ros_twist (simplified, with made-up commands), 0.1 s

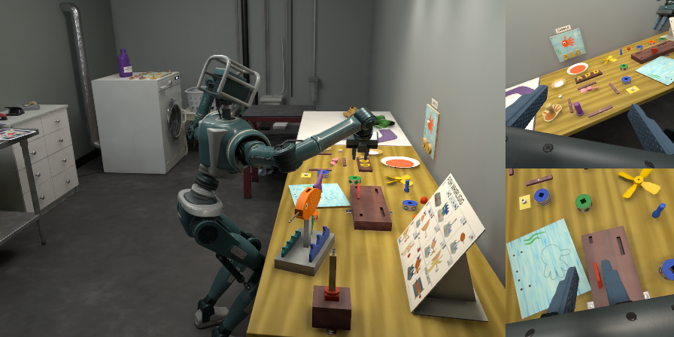R 406 -462 202, 29 49 -82, 86 -51 0, 32. L 253 327 341, 69 -67 -27, -71 -55 -44, 110. Base. Camera -557 -1824 709, 34 88 -32, 93 -37 -3

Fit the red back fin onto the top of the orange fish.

right_twist: {linear: {x: 0.005, y: -0.001, z: -0.215}, angular: {x: 0.00, y: 0.00, z: 0.00}}
right_gripper: {position: 0.032}
left_twist: {linear: {x: 0.000, y: 0.000, z: 0.000}, angular: {x: 0.00, y: 0.00, z: 0.00}}
left_gripper: {position: 0.110}
cmd_vel: {linear: {x: 0.000, y: 0.000}, angular: {z: 0.00}}
